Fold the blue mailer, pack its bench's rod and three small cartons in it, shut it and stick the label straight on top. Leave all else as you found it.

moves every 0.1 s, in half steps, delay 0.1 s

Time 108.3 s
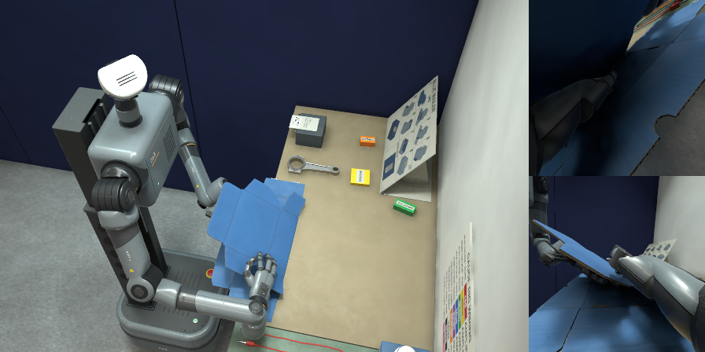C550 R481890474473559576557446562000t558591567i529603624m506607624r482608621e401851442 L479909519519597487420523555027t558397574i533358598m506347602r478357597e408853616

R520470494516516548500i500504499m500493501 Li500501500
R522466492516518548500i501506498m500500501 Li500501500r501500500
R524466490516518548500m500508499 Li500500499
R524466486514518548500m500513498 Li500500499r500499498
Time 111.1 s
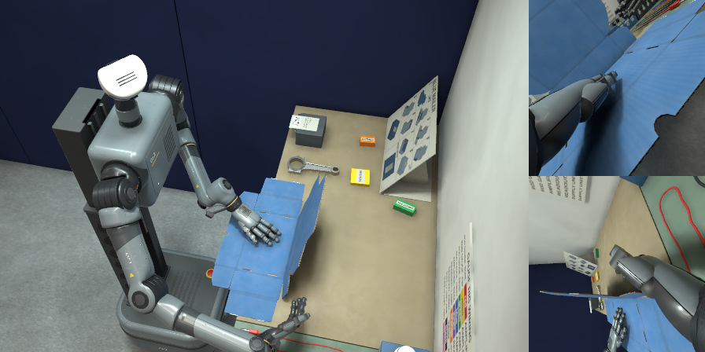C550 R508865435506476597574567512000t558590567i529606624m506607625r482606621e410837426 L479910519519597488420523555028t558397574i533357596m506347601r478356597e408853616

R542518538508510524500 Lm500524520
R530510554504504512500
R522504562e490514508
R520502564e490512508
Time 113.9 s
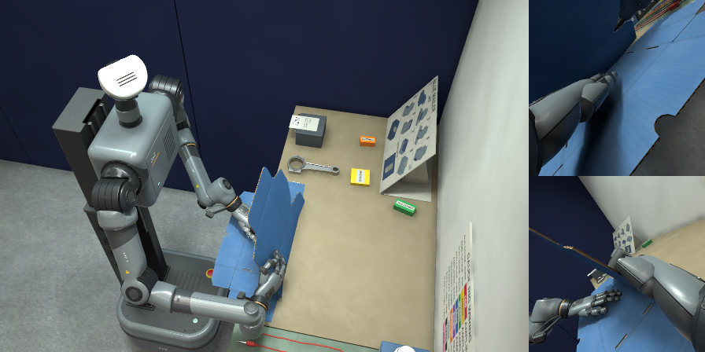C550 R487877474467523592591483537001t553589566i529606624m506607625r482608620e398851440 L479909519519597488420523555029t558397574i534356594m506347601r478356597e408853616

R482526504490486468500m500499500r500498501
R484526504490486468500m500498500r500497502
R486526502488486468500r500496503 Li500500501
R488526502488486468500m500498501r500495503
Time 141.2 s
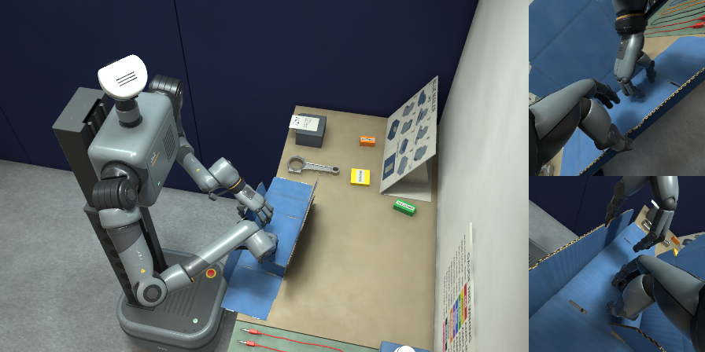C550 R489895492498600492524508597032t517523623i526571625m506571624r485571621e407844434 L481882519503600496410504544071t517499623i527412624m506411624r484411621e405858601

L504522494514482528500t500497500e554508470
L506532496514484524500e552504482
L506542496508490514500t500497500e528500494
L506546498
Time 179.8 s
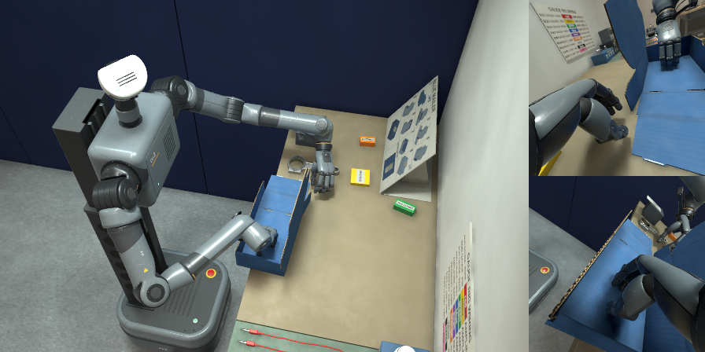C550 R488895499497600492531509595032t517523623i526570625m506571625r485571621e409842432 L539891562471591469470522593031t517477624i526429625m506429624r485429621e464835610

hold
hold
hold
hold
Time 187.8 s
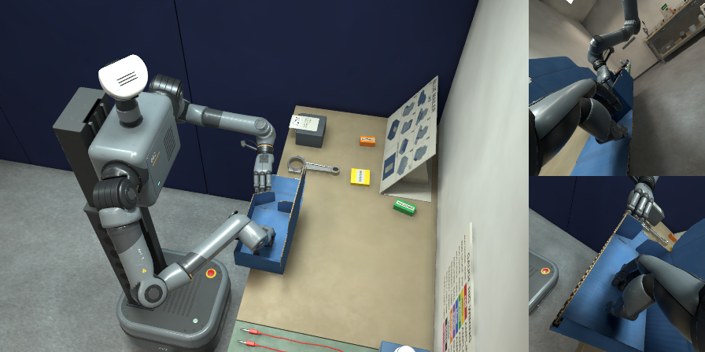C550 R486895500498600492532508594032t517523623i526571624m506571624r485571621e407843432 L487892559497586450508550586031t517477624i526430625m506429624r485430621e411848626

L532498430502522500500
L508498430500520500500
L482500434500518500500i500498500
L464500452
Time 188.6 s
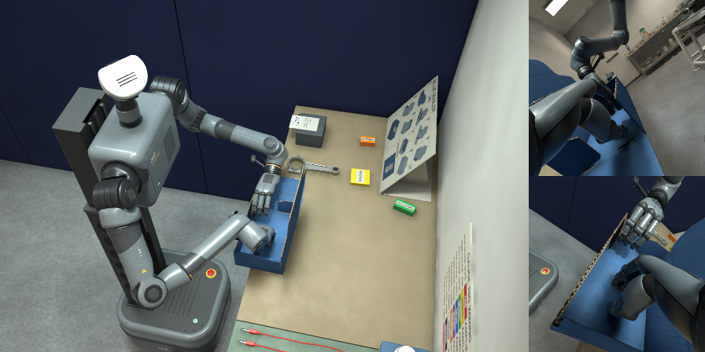C550 R485894500498600492532508594032t517523623i526570625m506571624r485571621e407843431 L485892537485587452525550583031t517477624i526429625m506429624r485429621e425851618

hold
Ri500505500
hold
L500500500
L498498498
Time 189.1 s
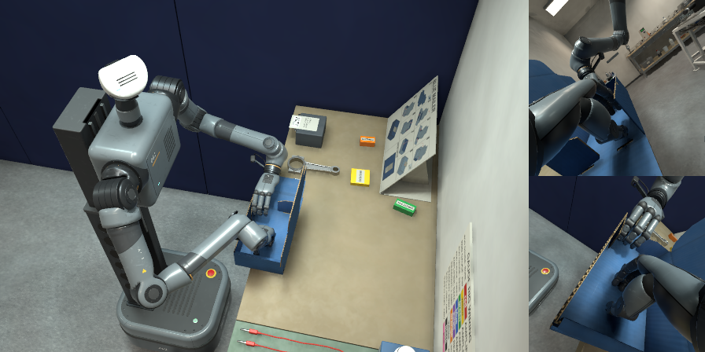C550 R485895500498600492532508594032t517523623i526571624m506571624r485571621e407843432 L485892537485587452525550583031t517477624i526429625m506429624r485429621e425851618

hold
hold
Ri500504502
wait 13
L530500526500494500500t500504499i500495500m500496500r500496500
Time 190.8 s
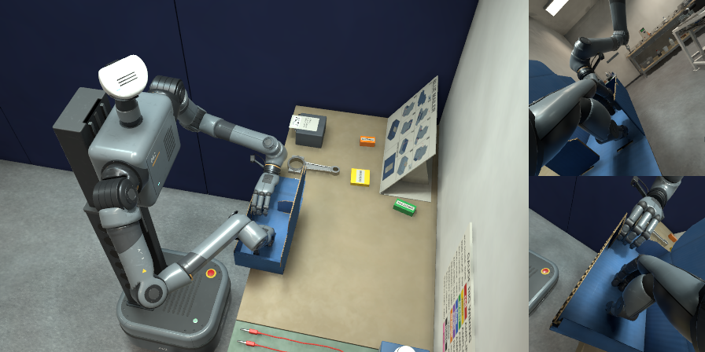C550 R486895500498600492532508594032t517523623i526570625m506571624r485571621e407843431 L485891537485587452525550583031t517477624i526429625m506429624r485429621e424851618

L554500554500486500500t500508499i501490500m500492500r499493500
L530502578500478500500t500507500i501491500
L490502590498472500500i500496500
L477496600492468500500
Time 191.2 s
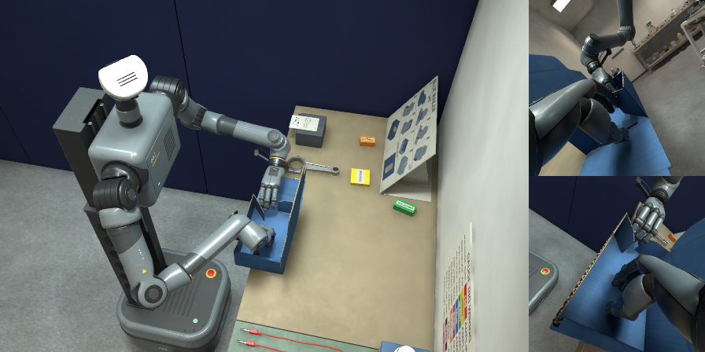C550 R486895500498600492532508594032t517523623i526570625m506571624r485571621e407843431 L491891547490587451517550585044t517483623i526421625m506423624r485423621e423850621

Ri501506500 L489490604484468498500i500501500r500499500
L499488606480470498500i500501500
L505488606478470500500
L507496606476470500500
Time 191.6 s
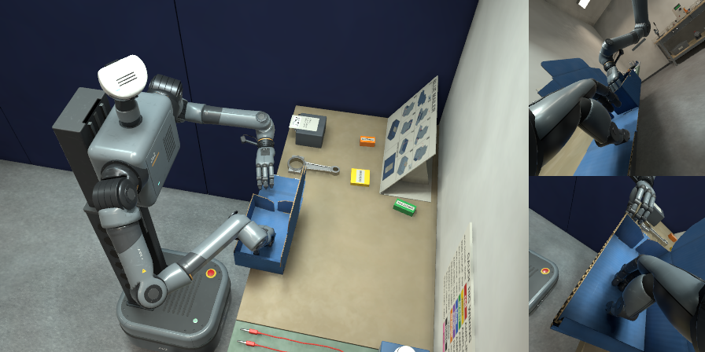C550 R485895499498600492532508594032t517523623i526571624m506571624r485571621e407843431 L489889569503581442498558581047t517485624i526421625m506421624r485422621e406847627

L505510604474472498500
L503532598470476496500
Ri500504502 L504552590468480494500
L502578560472484492500
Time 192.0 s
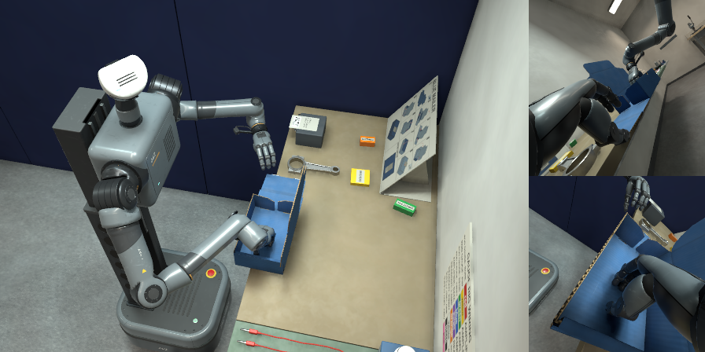C550 R485895499498600492532508594032t517523623i526571624m506571624r485571621e407843431 L490892594520566427483575564047t517485624i526421625m506421624r485421621e403848624

Rm500499500 L498600526476488492500
L498602490482492494500
L498590464488496496500
L498554438
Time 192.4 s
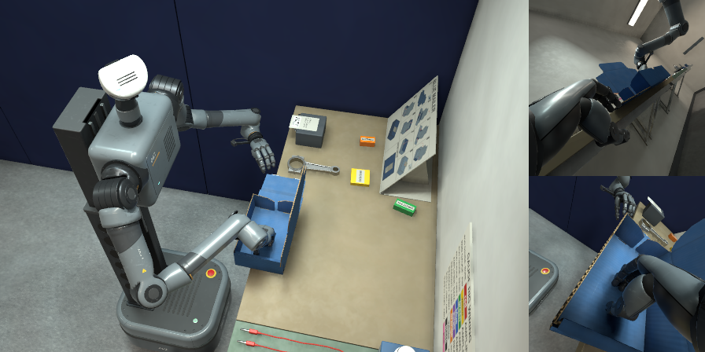C550 R485895500498600492532508594032t517523623i526570625m506570624r485571621e407843431 L490908599530552420482585549047t517485624i526421625m506421624r485421621e414852619

L500520430e486512476
Rm500501500 L500504452
L500500482500500500500
hold
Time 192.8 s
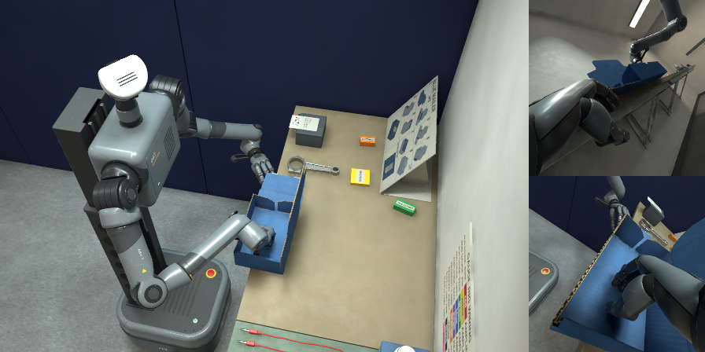C550 R485895499498600492532508594032t517523623i526571625m506570624r485571621e407843432 L490915586530550419483587547047t517485624i526421625m506421624r485421621e415854613

hold
L502466496504500502500t500503500i500497500m500498500r500497500
L504432490508502504500t500506500i500495500m500495500r500495500
L508418484512508504500t500505500m500494500
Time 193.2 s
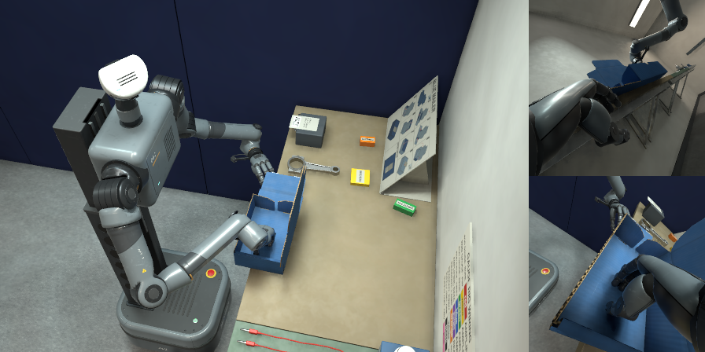C550 R486895500498600492532508594032t517523623i526570625m506571624r485571621e407843431 L490913586530551419483586548047t517485624i526421625m506421624r485421621e412854613

L518418482516514504500m500495500
L528420480518516506500m500496500e492480538
L530422474520518506500
L528426466522522506500
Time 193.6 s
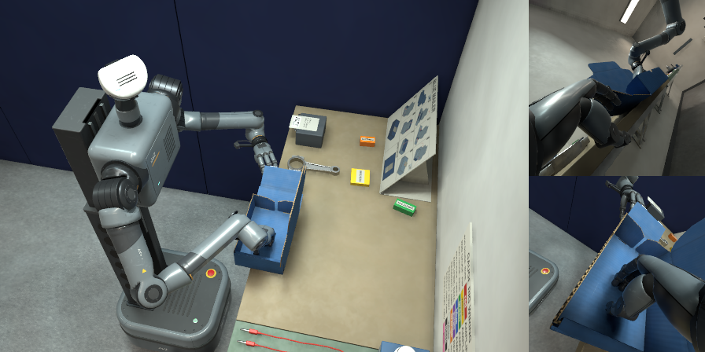C550 R485895500498600492532508594032t517523623i526570625m506571624r485571621e407843432 L493896583521561424484579559057t517490624i527417625m506416624r484417621e404851619

L528430456524522504500
L526442442524522502500
L524454432526522502500m500500501
L520466428526524502500
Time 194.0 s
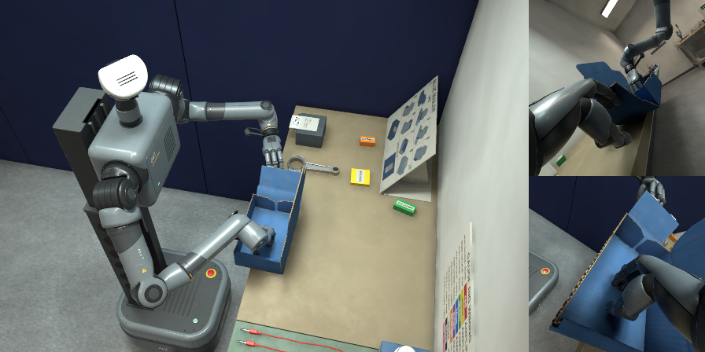C550 R485895500498600492532508594032t517523623i526570625m506571624r485571621e407843431 L498882574507574433493567574057t517490624i527417625m506415624r484417621e411847626

L516476428526524500500
L508486438522518498500
L500494452516514498500
L498498462512512498500m500500499
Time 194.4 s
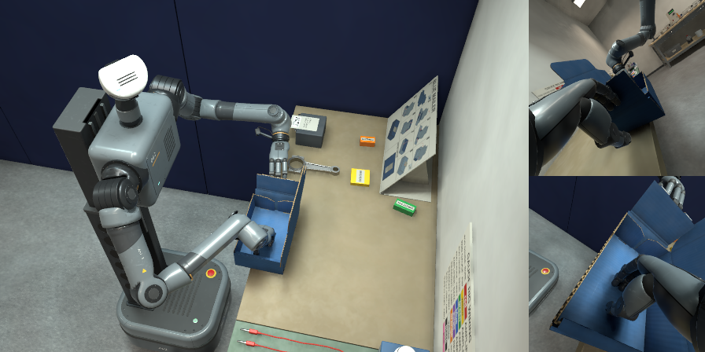C550 R485895500498600492532508594032t517523623i526570625m506571624r485571621e407843431 L501876559496586449507551586057t517490624i527417625m506416625r484417621e425845628

L500496468510512498500
L502496472508510500500
L504496474508510500500
L504498472510510498500
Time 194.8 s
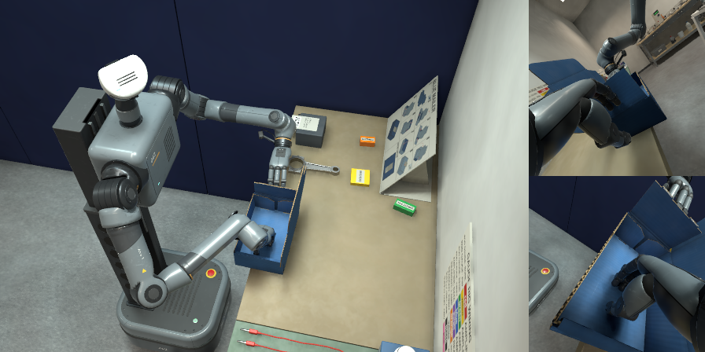C550 R485895500498600492532508594032t517523623i526570625m506571624r485571621e407843431 L500876553493589455514545588057t517490624i527417625m506417624r484417621e429845627

L500498468514512496500m500499501
L496502460516510496500i500497500
L492506452516508496500i500495500m500498501
Ri501506501 L490514448518504496500i501493501
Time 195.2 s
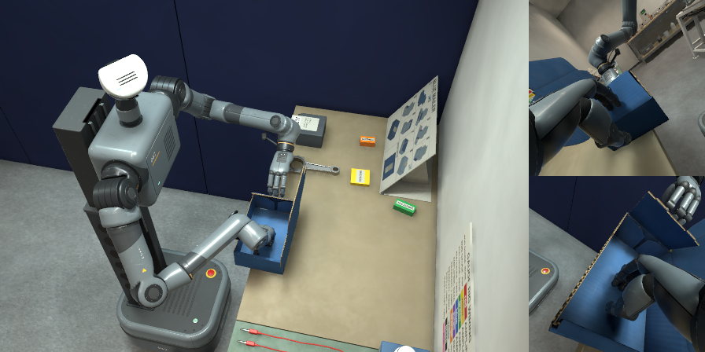C550 R486895500498600492532509594032t517523623i526570625m506571624r485571621e407843432 L500875548492593465522536591053t517490624i526422624m506418624r484417621e435844625

L490524452518502496500i501493501
L492532462520500494500i500495500m500497500
L494538474522500494500i500500499
L498540486522500494500i500502500
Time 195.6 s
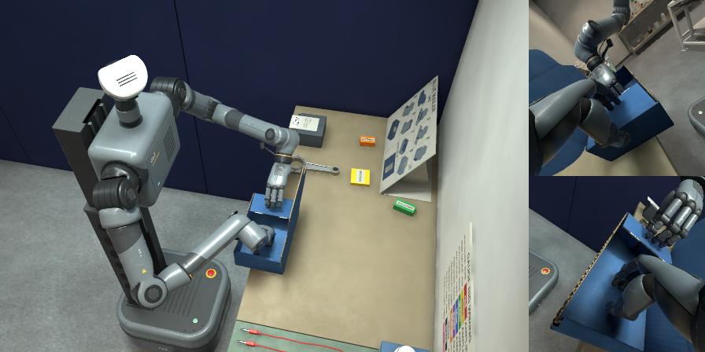C550 R485895499498600492532508594032t517523623i526571625m506571624r485571621e407843431 L498880539494597478525523594058t517490624i527414625m506417625r484417621e440844622

L502542498522500494500
L506540510516498494500i500502500
L506534518510498496500
L504520514m500501501
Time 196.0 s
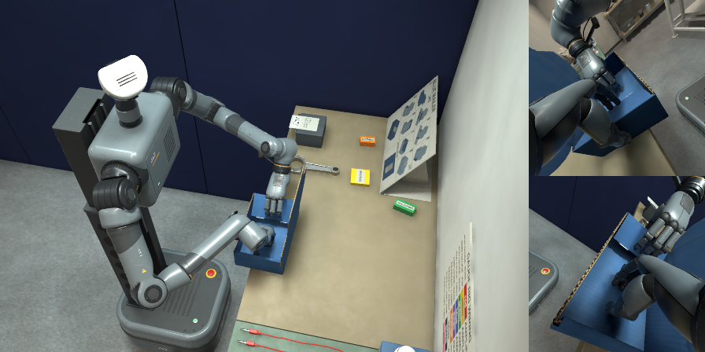C550 R485895499498600492532508594032t517523623i526571625m506571624r485571621e407843431 L498888538498600493526508596058t517490624i527415625m506414624r484417621e442844621

L504508506502500500500
L502504500
Li500502500m500502500
L502502500t500498500i500501501m500501500r500503500
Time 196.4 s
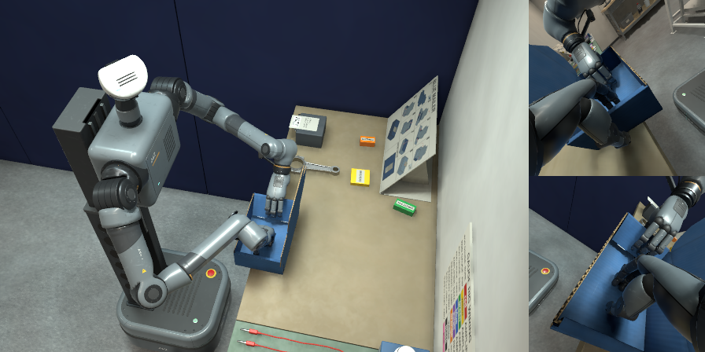C550 R485895499498600492532508594032t517523623i526571625m506571624r485571621e407843431 L499890540499600495525506597058t517490624i527416624m506415625r484417621e441844622

L504504508t500495500i500501500m500500499r500505500
L506506514
L506510514t500496500i500499500r500500499
Ri500504501 L506512512t500496500r500499500
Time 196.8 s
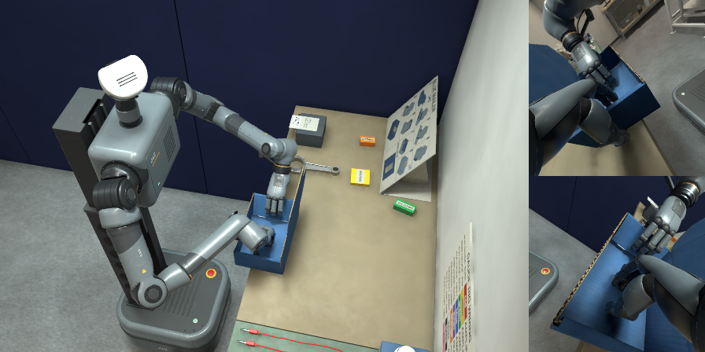C550 R485895499498600492532508594032t517523623i526571625m506571624r485571621e407843431 L499891542499600495525506597054t517486624i527415625m506415624r484418621e441844622

L506512512
L504512510t500497500
L504510508t500497500
Lt500497500r500501500
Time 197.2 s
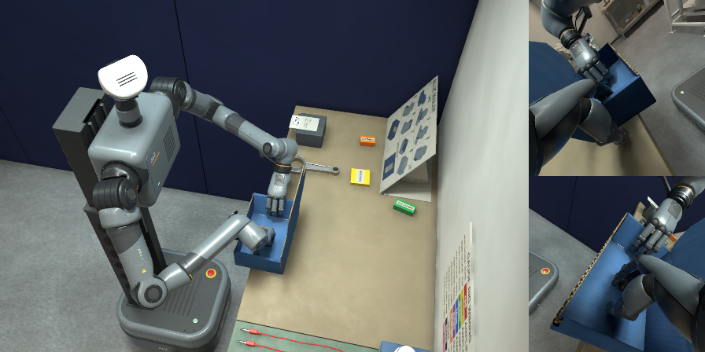C550 R485895500498600492532508594032t517523623i526571625m506571624r485571621e407843431 L499893544499600494525506597052t517483624i527414625m506414624r484416621e440843623

Lt500497500r500501500
L502500500t500497500
L502498500t500497500r500501500
L502498500
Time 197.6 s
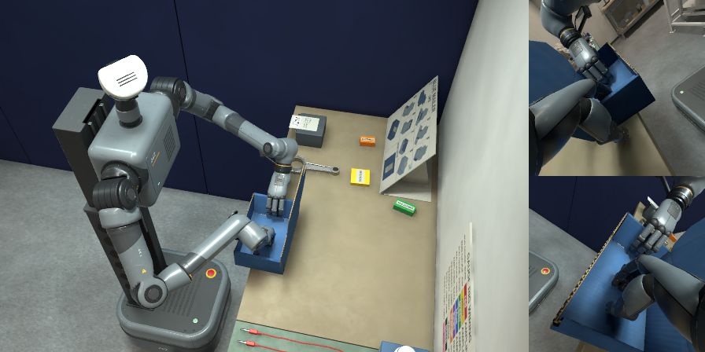C550 R485895500498600492532508594032t517523623i526571625m506571624r485571621e407843431 L500893544499600495525506597048t517479624i527414625m506414624r484416621e440843623

L502498500t500497500i500499500r500501500
Lr500501500
Ri500504501 Lt500497500r500501500
Lt500497500r500501500
Lr500501500
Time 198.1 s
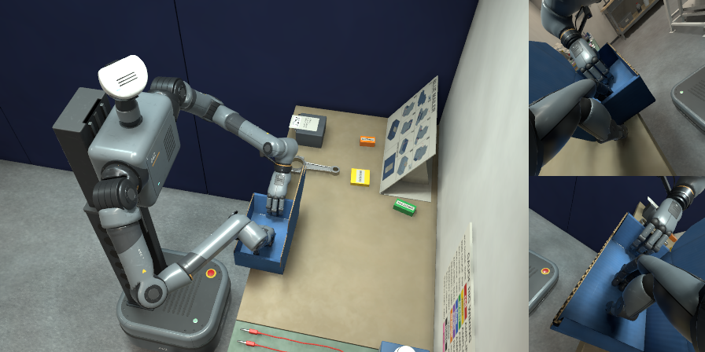C550 R485895500498600492532508594032t517523623i526571625m506571624r485571621e407843431 L500893544499600495525505597045t517476624i527413625m506414624r484416621e441843623

Lt500497500r500501500
Lt500497500m500501500r500501500
Lm500501500r500501500
Ri500503501 Lt500498500m500501500r500501500
Lt500498500m500501500r500501500
Lm500501500r500501500
Lm500501500r500501500
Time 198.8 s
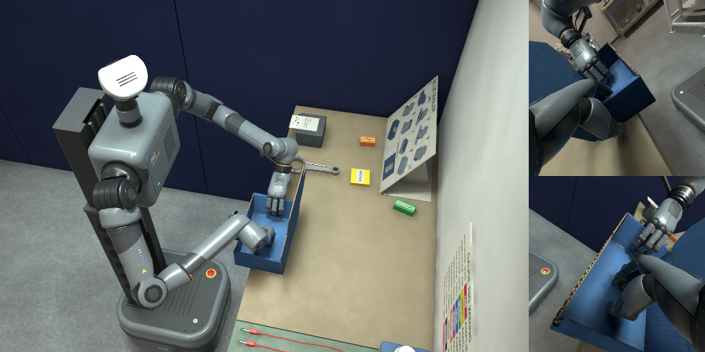C550 R485895500498600492532508594032t517523623i526571625m506571624r485571621e407843432 L500893544499600495525505597040t517470624i527413625m506414624r484415621e441843623

Lt500498500m500501500r500501500
Lr500501500
Lt500498500m500501500r500501500
Lt499497500r500501500
Lr500500499
Lt500497500m500501500r500500499
Lt500497500r500501500
Lm500501500
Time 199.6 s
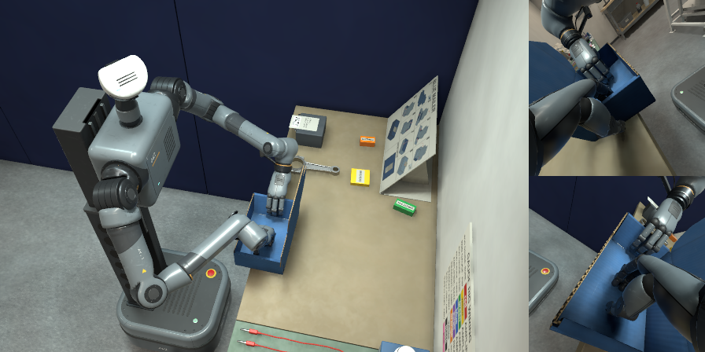C550 R485895500498600492532508594032t517523623i526570625m506571624r485571621e407843432 L500893544499600495525505597036t517466624i527413625m506414625r484415620e441843623

Lt500497500r500501501
Lt500497500
Lt500497500
Ri500504501 Lt500497500r500500499
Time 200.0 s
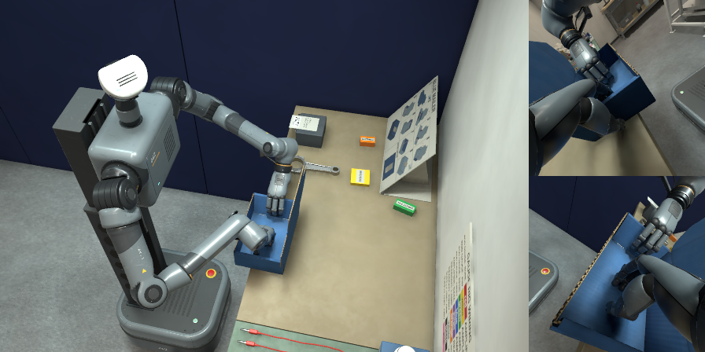C550 R485895500498600492532508594032t517523623i526570625m506571624r485571621e407843432 L500893544499600495525506597033t517463624i527413625m506413625r484415621e441843623

Lt500497500
Lt500497500
Lt500497498i500503500m500502500r500501500
Lt501488495i499508500m500505500r500502501
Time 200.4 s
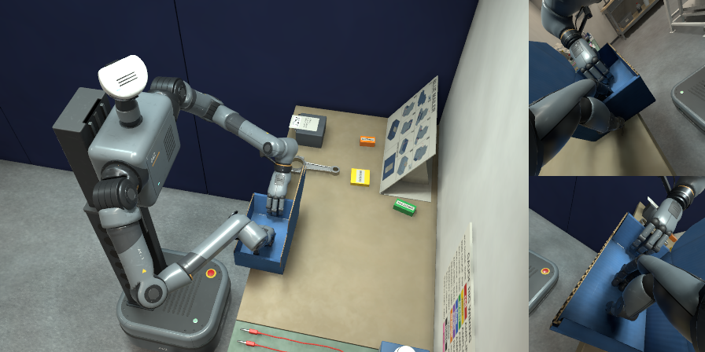C550 R485895500498600492532508594032t517523623i526571625m506571624r485571621e407843432 L500893544499600495525506597030t517460624i527413625m506413625r484415620e441843623

Lt503479489i499514499m500508499r500504500
Lt503477489i499515499m500509499r500504500
Lt504478489i499513498m500508498r500504500
L500498496i499513499r500504500
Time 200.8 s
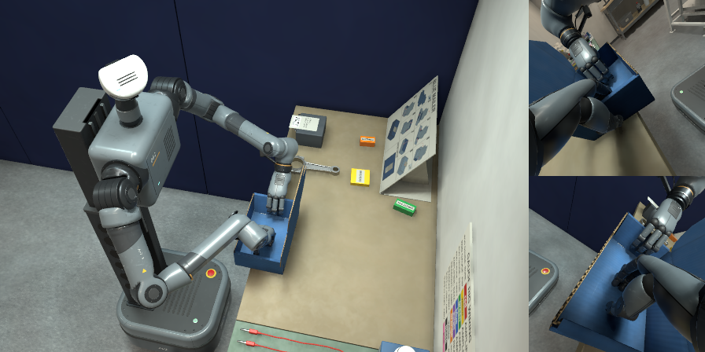C550 R485895500498600492532508594032t517523623i526570625m506571624r485571621e407843431 L500893545499600495525505597021t517455621i527418625m506417624r484417621e440843623

Lt504479490
Lm500507499r500504500
hold
hold
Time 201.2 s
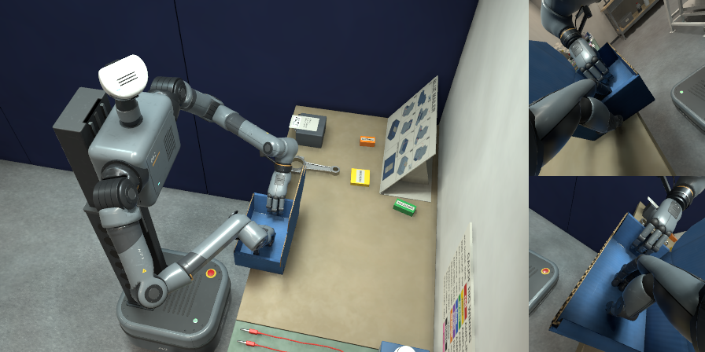C550 R485895500498600492532508594032t517523623i526570625m506571624r485571621e407843432 L500893544499600495525505597020t517455622i527419625m506418624r484419621e440843623

Ri500505501
hold
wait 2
L500498498
Ri500505501
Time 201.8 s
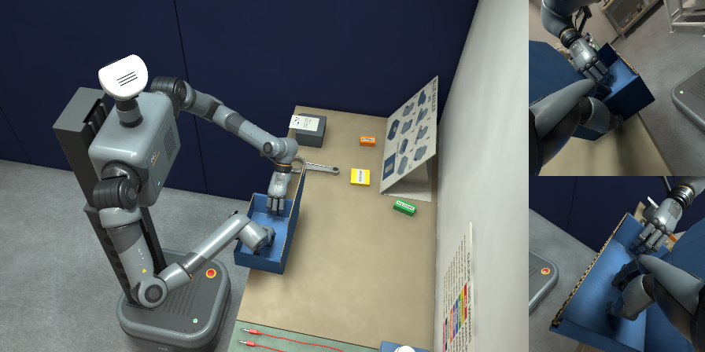C550 R485895500498600492532508594032t517523623i526570624m506571624r485571621e407843431 L500893544499600495525505597020t517455622i527419625m506418624r484419621e440843623

L502496500
hold
Ri500506502
hold
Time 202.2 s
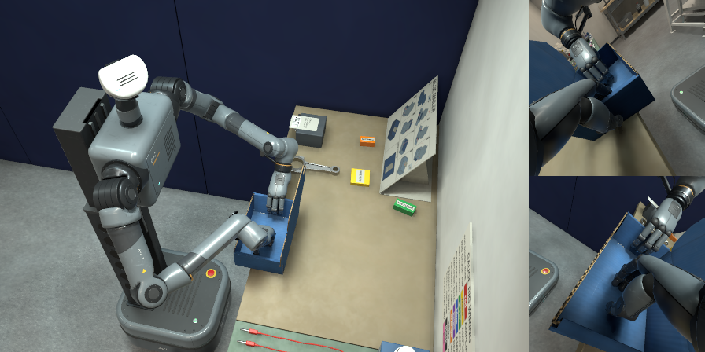C550 R485895500498600492532508594032t517523623i526570624m506571624r485571621e407843431 L500893545499600495525505597019t517455622i527419625m506418624r484419621e440843623

Lt504479490i499513498m500507499r500504499
hold
hold
L502494498
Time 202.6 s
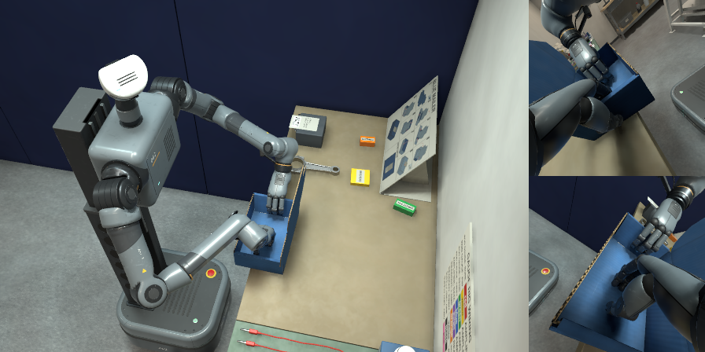C550 R485894500498600492532508594032t517523623i526570625m506571624r485571621e407843431 L500893545499600495525505597018t517454622i527420625m506420624r484420621e440843623

L500492500
Ri501506501 Lt504479490r500503500
L502494500m500507499
Ri501507500
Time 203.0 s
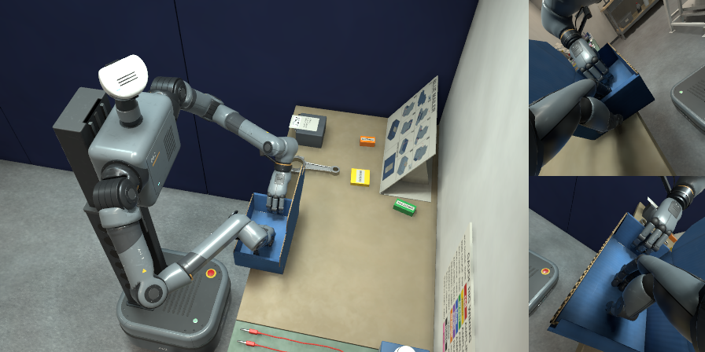C550 R485894500498600492532508594032t517523623i526570625m506571624r485571621e407843431 L500892545499600495525505597016t517454622i526421625m506420624r484421620e440843624

Li500512498
Lr500504500
hold
Rm500499500 Lt504480491
